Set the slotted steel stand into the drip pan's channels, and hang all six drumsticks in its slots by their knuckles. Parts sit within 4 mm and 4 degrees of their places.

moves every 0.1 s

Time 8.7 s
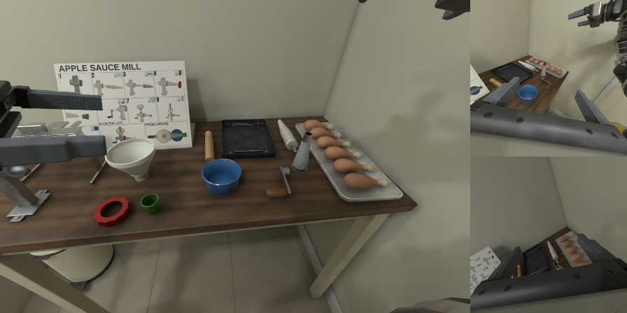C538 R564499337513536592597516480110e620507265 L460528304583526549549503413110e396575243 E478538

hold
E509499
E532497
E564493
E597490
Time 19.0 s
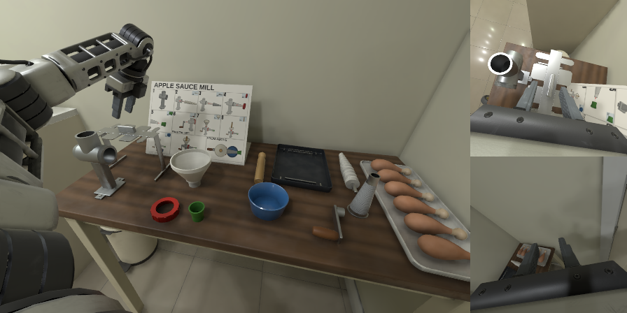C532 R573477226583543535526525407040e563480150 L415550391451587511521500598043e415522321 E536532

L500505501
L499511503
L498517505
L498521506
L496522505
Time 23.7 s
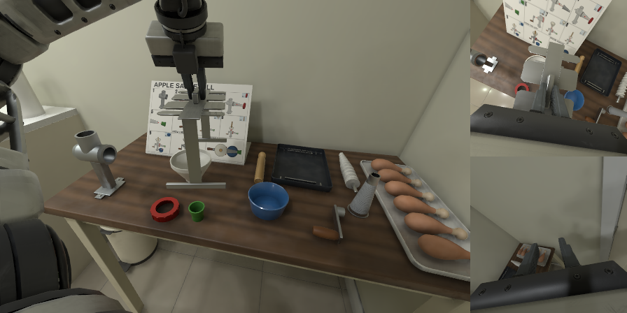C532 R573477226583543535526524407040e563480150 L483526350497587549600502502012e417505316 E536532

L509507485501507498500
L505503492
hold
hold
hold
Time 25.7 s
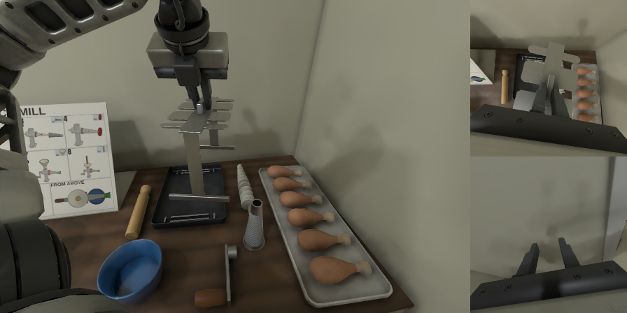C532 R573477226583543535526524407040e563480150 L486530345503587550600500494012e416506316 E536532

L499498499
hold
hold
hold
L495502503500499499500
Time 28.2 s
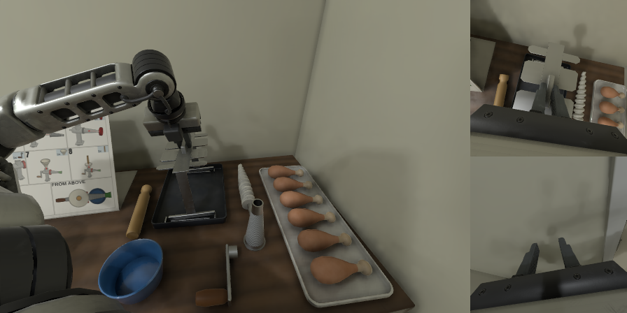C532 R573477226583543535526524407040e563480150 L469561361500587550599494510012e403532312 E536532

L497498498
L496498497
L497499497
L502500498500500502500
L506502499500499504500
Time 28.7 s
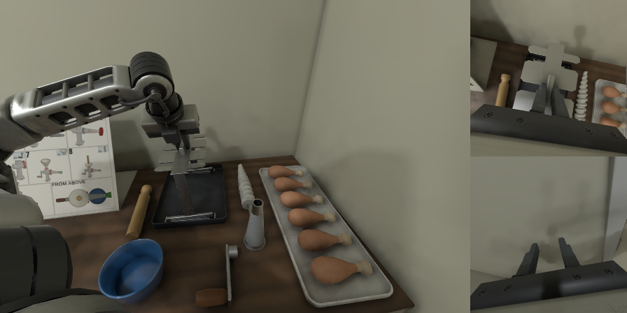C532 R573477226583543535526524407040e563480150 L469562360499586551599495510012e402533311 E536532

L508504500500499505500
L507504500499500504500
L505501500
L502500499
hold
hold
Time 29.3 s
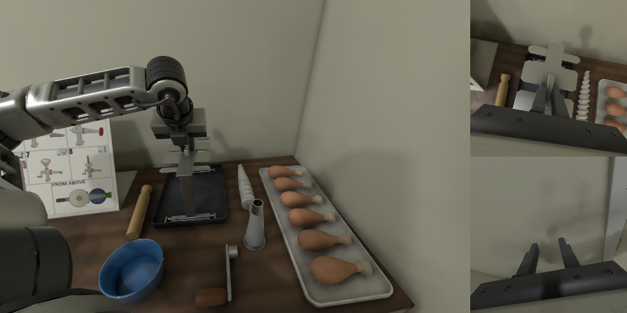C532 R573477226583543535526524407040e563480150 L471563360495586550599500510012e405529315 E536532

L501502500500500499528
hold
L500502499499500500500
hold
hold
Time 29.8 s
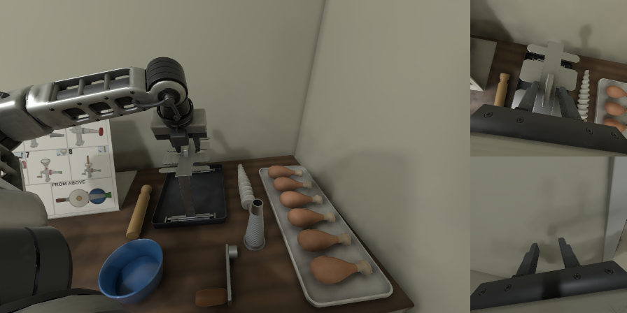C532 R573477226583543535526525407040e563480150 L471564360495587550599500510040e405529315 E536532

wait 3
L499500500
hold
hold
L500499500
hold
L500499500
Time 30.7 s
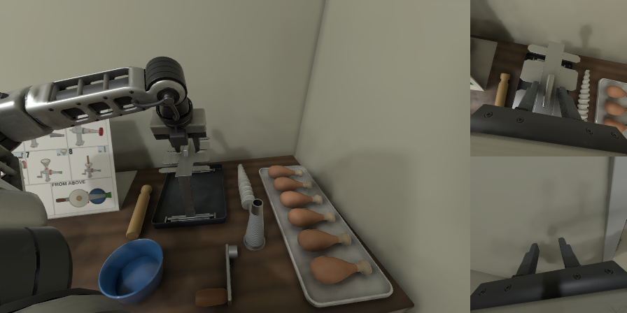C532 R573477226583543535526525407040e563480150 L471564360495587550599500510040e405529314 E536532

L500493498
L501484497
L504474497500503500500
L508469498500508500500
L513472503500513499500
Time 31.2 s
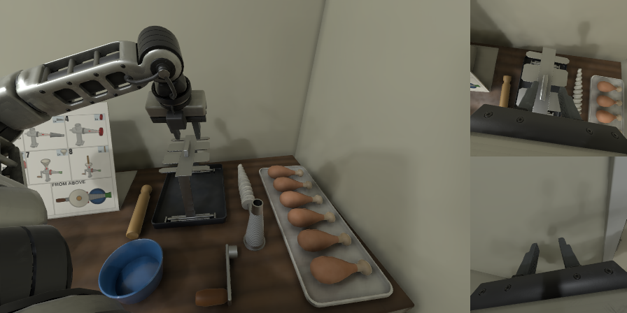C532 R573477226583543535526525407040e563480150 L473552359499587550600500502040e406526315 E536532

L516479507499516499500
L519484510499518500500
L523487512500519499500
L528493514500519499500e510485505
L533499516501519499500e514486508
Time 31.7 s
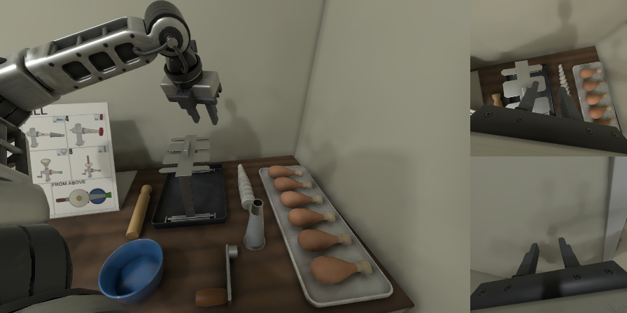C532 R573477226583543535526525407040e563480150 L486545366517587546595498468040e411520318 E536532

L538503519502519499500e519487511
L542507519501519499500
L544508518501519499500
L545508517501519499500
L546510515501519500500
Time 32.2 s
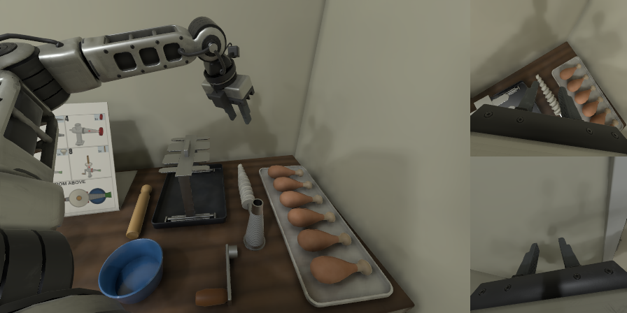C532 R573477226583543535526525407040e563480150 L509549375533586539578498437040e424514325 E536532

L546511513501518500500
L547512511501518500500
L546514509500519500500e538499513
L543519507500519500500
L539525505500519500500
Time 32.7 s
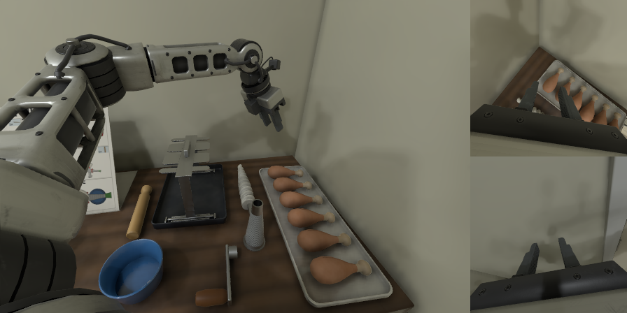C532 R573477226583543535526525407040e563480150 L533558380544586525551499414040e444513332 E536532

L535532503500519500500
L532537501501519500500
L530541500501519500500
L528541500500518500500
L525538500500517500500
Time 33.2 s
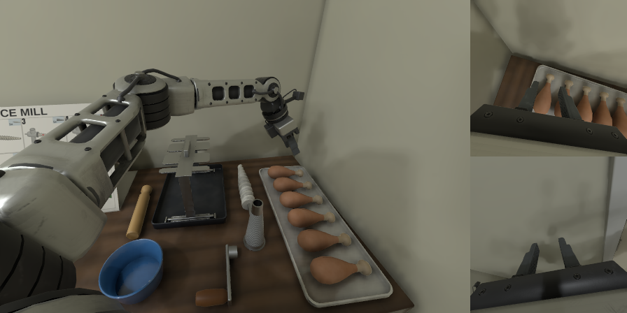C532 R573477226583543535526525407040e563480150 L550578380549586509518499402040e461525336 E536532

L521533499500515500500
L515524500501511500500
L510516500501507500500
L505508500500504500500
hold
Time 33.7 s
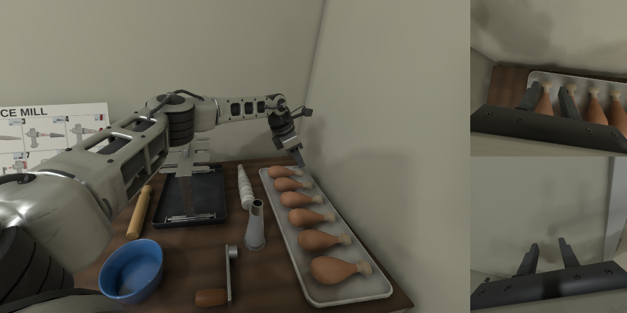C532 R573477226583543535526525407040e563480150 L556588380550587501503499400040e472534336 E536532

hold
hold
L501506500
L503514500
L505522500
L507524500
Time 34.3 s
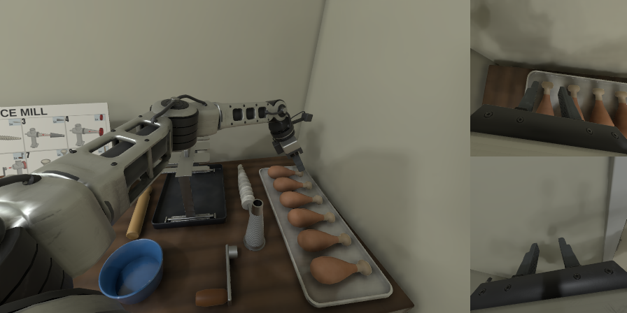C532 R573477226583543535526525407040e563480150 L557592380550587501503499400040e474537335 E536532

L507522500
L506516500
L504509500501500500500
hold
hold
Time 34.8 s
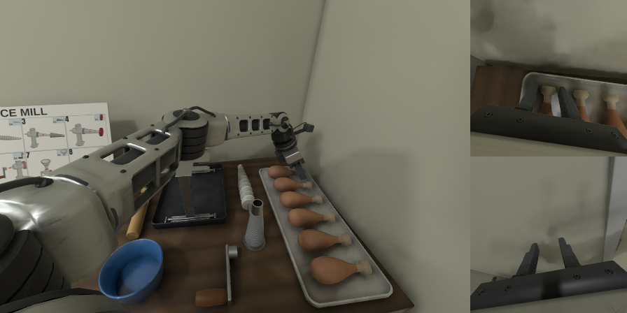C532 R573477226583543535526525407040e563480150 L560601380550587502503500400040e477541334 E536532

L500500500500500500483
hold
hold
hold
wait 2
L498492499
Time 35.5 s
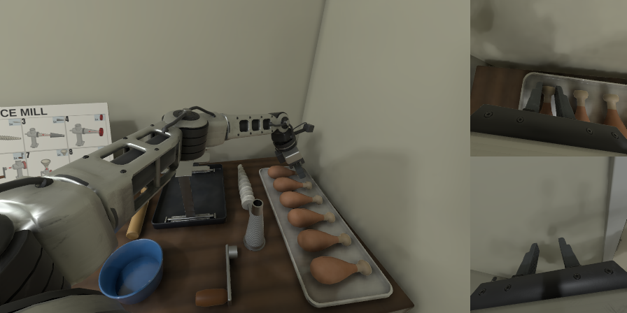C532 R573477226583543535526525407040e563480150 L560601380550587502503500400025e477541334 E536532

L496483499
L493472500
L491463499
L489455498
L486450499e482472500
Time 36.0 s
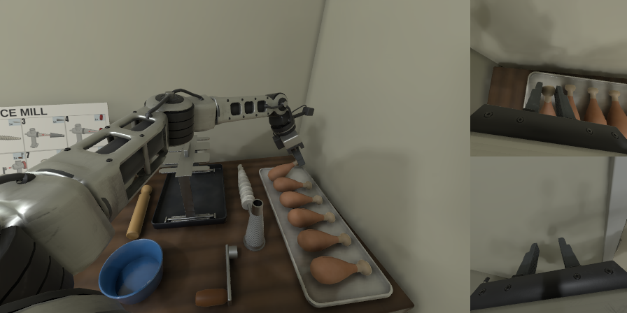C532 R573477226583543535526525407040e563480150 L556584379550587502503500400025e470532336 E536532

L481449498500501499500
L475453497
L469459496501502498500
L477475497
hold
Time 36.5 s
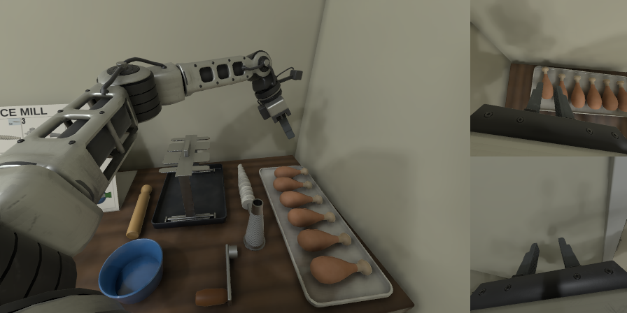C532 R573477226583543535526525407040e564480150 L543561378552585502501502400023e456521336 E536532

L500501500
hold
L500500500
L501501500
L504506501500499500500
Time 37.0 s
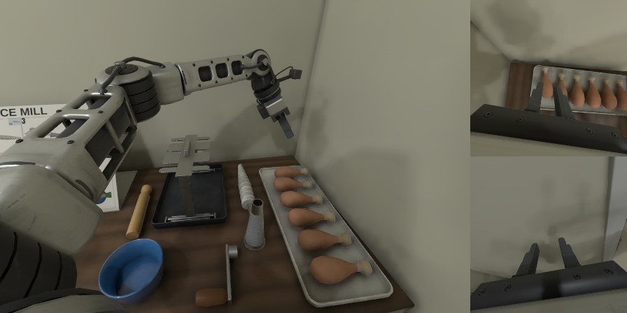C532 R573477226583543535526525407040e563480150 L543562378552585502501502400023e456521336 E536532

L508512502500498500517
L513520502499496501500
L518526503499495501500
L523532504500495501500
L525534505500494501500
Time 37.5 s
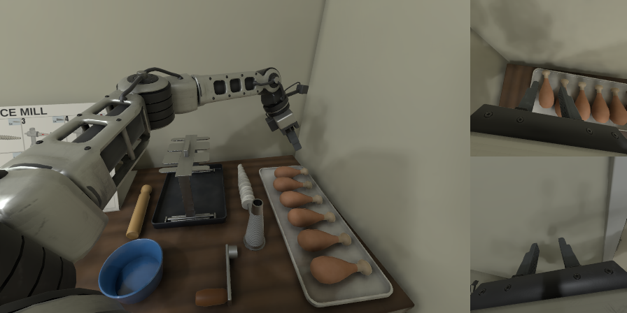C532 R573477226583543535526525407040e563480150 L551573380551586504508501400040e464526336 E536532

L523532505500494501500
L519528504500495501500
L513521502500496500500
L509514501500497499500
L504506501
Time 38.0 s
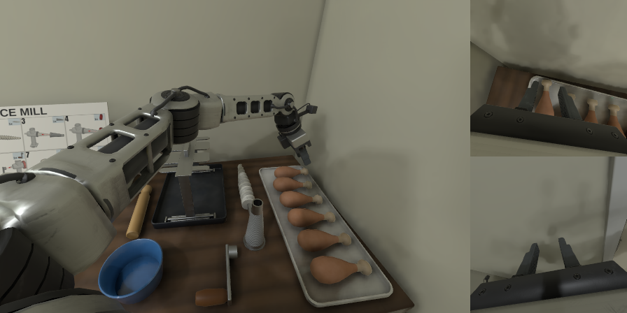C532 R573477226583543535526525407040e563480150 L560586381549587508516500401040e475532335 E536532

hold
hold
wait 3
L500500501
hold
hold
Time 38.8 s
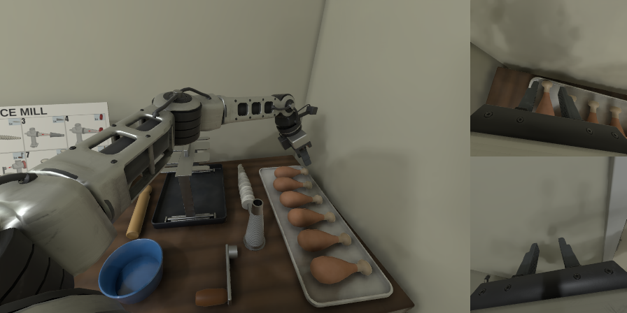C532 R573477226583543535526525407040e563480150 L561587382550586508516500401040e475533335 E536532

L501501500
L502507500
L504514500
L505521501499499501500
L506524502
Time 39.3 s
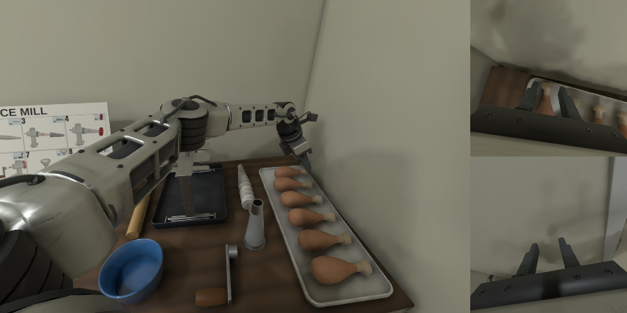C532 R573477226583543535526525407040e563480150 L563594382549587508517499401040e478536334 E536532

L507522501
L506517501
L504509500
hold
hold
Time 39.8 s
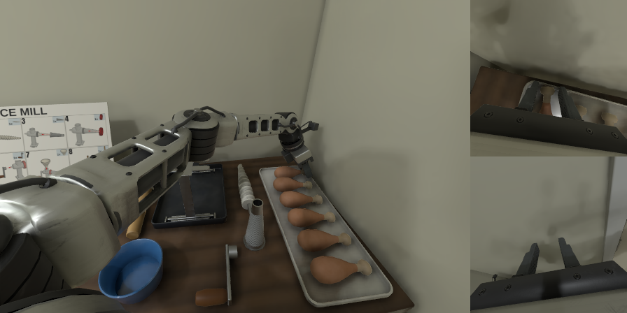C532 R573477226583543535526525407040e563480150 L565600382549587508517499401040e483540333 E536532

L499500501500500500483
hold
L500500500
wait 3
L498492499
L496483499
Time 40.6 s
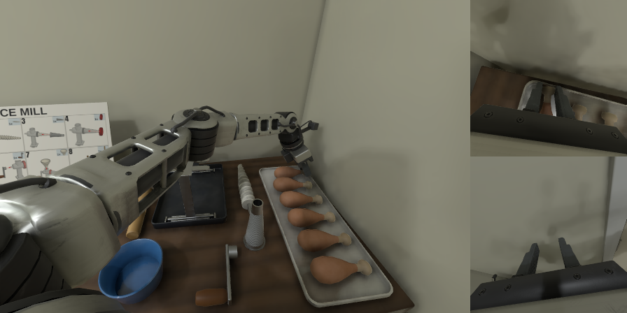C532 R573477226583543535526524407040e563480150 L564599382549587508517499401025e482540333 E536532

L494471499
L492463497
L489454497
L485450497
L480449496500501499500e474471501
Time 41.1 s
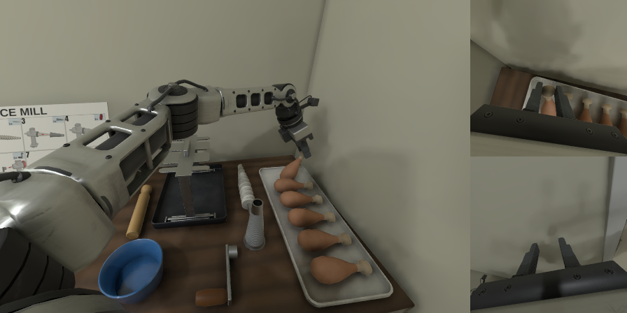C532 R573477226583543535526525407040e563480150 L559578381549587508517500401025e473528335 E536532

L474452495501502499500
L466459495501504498500
L460464496502505498500
L457467496502506498500
L456468495502506497500
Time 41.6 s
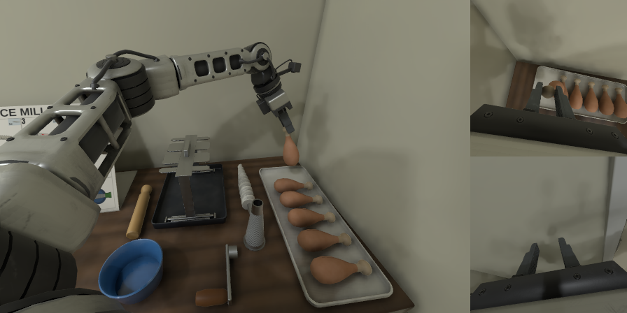C532 R573477226583543535526525407040e563480150 L540556378553585507510503401025e452519335 E536532

L455469496502505497500
L454471497502503498500
L453472498503501499500
L452475499504499499500
L450477500504497500500
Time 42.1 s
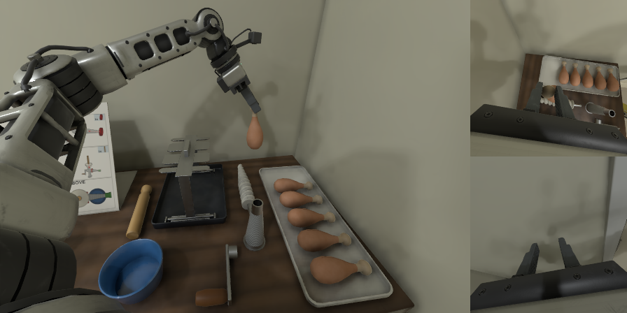C532 R573477226583543535526525407040e563480150 L518542377556582509506507400024e430518329 E536532

L449479501504495500500
L448482502504493500500
L447484502505492501500
L447487502505492501500
L446491502505492500500
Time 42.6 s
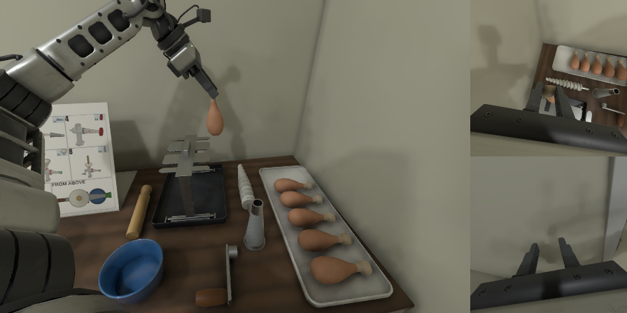C532 R573477226583543535526525407040e563480150 L486531378554581525519517403024e413523320 E536532

L445495502506493499500
L445499502506494499500
L446503502506495499500
L447507501505495498500
L447510501505495498500
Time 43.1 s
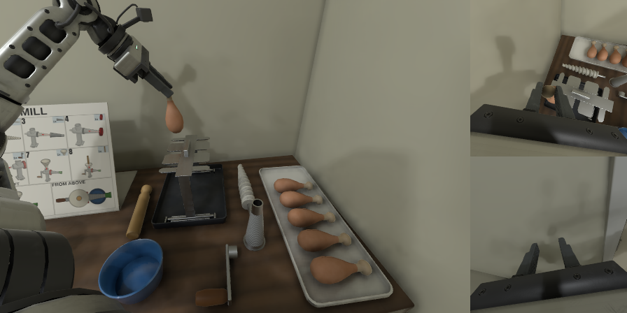C532 R573477226583543535526525407040e563480150 L457531379552576539530527408024e399534309 E536532

L450514500505495499500e486526478
L463524497502494501500e489527480
L479533494498492502500
L497538492494491504500
L510539490492491505500
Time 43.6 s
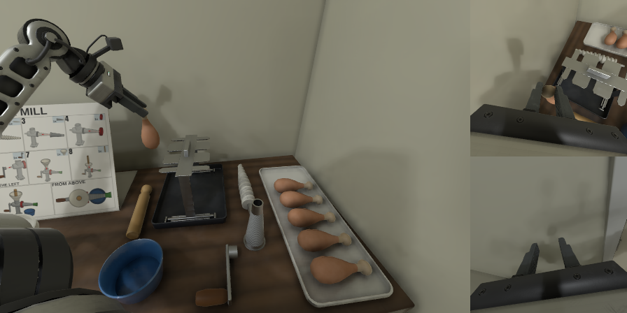C532 R573477226583543535526524407040e563480150 L441546377545577546541528413024e393546298 E536532

L517537490492491505500
L517533491492492505500
L513526493494494504500
L509518495496496503500
L505509497
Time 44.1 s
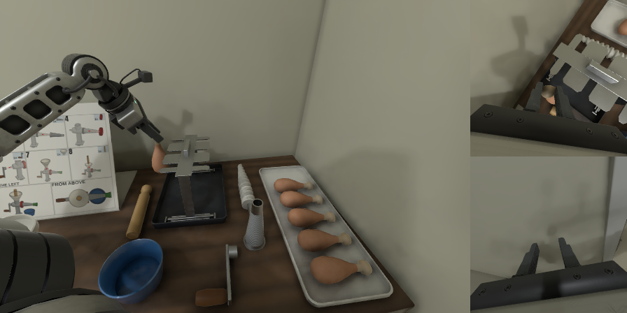C532 R573477226583543535526525407040e563480150 L447561373533585542550522416024e392545297 E536532

L502502499499500500500
hold
hold
L502499501501500498500
L504499501502500496500
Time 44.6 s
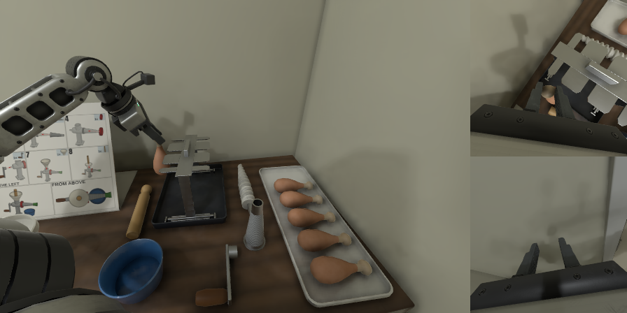C532 R573477226583543535526525407040e563480150 L449562373533585541551521416024e392545297 E536532

L507499502504500494500e500508497
L509498502505500493500
L513498503504500493500
L517499503503500495500
L519500502502500497500
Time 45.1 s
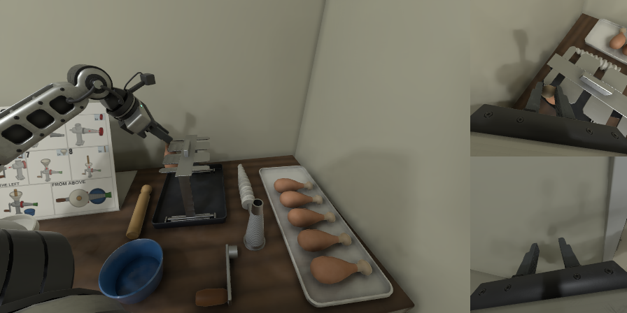C532 R573477226583543535526525407040e563480150 L455562374542578547553520418024e392548295 E536532

L518500502
L514500502
L509501501
L505501500
L502500500500500500512
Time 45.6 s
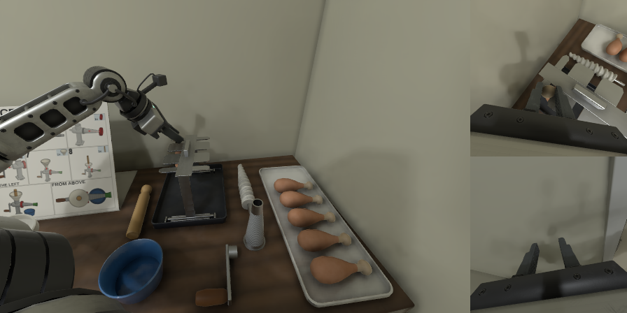C532 R573477226583543535526525407040e563480150 L461562375543577547553520418024e393545298 E536532

L500498500
hold
L500499500
hold
hold
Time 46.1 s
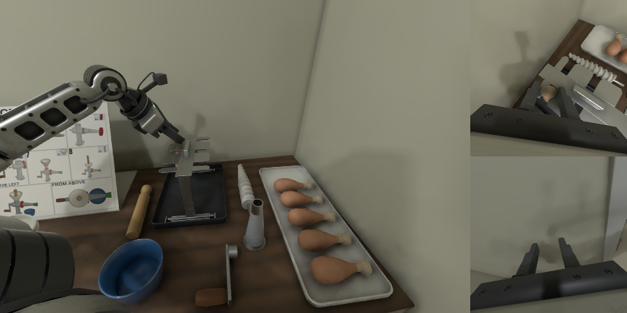C532 R573477226583543535526525407040e563480150 L462562375543577547553520418036e393545298 E536532

hold
hold
hold
hold
L498493498
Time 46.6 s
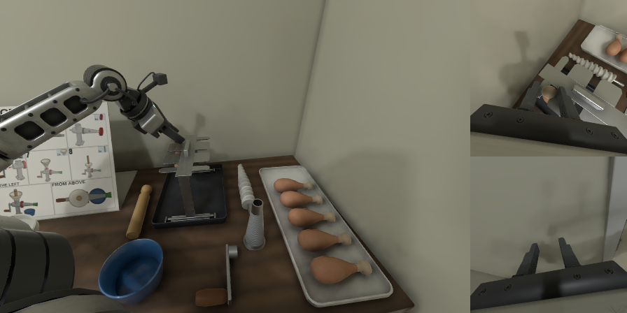C532 R573477226583543535526525407040e563480150 L461562375543577547553520418036e393545298 E536532

L498485496
L502476493499501500500
L510472491497502501500
L527477489493503501500
L543487488490504502504
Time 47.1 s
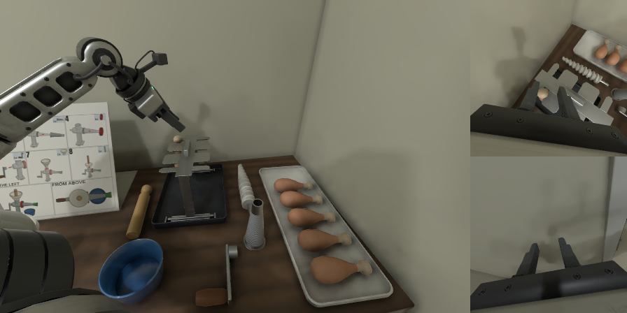C532 R573477226583543535526525407040e563480150 L466550371544580542551517416036e396540304 E536532

L551498489491504502500
L551507492493503502500
L549515495495501502500
L549520497497499502500e525480522
L548522498499500501500e526481520
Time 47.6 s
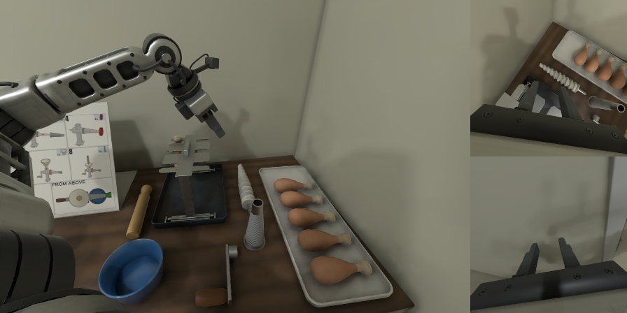C532 R573477226583543535526525407040e563480150 L494555367541586530548508412040e409527318 E536532

L548520499501502501500
L548521500502504501500
L548522500502505500500
L548522500502506499500
L548522500503507499500
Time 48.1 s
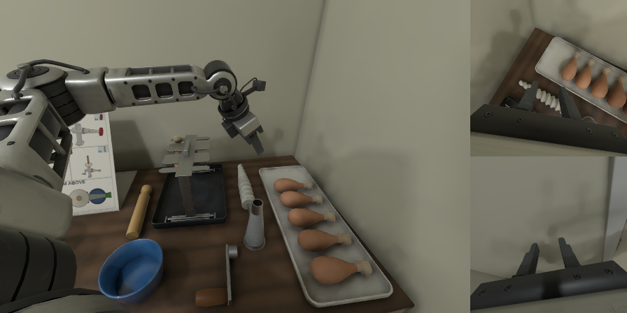C532 R573477226583543535526525407040e563480150 L517566366541586529542510410040e428521329 E536532

L548523500501508499500
L548524499498508499500e542501513
L547525498496508499500e543504511
L545525498495508498500
L541523499495507498500
